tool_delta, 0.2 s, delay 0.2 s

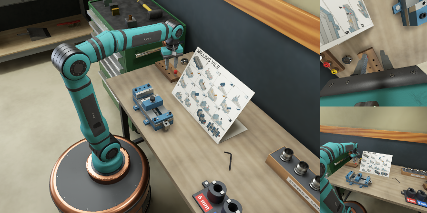R 71 886 1231, 0 100 -1, -96 -1 -30, 38. Camera 1842, 1 70 72, 100 -1 0

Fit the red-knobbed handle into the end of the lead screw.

R454452537501499508500
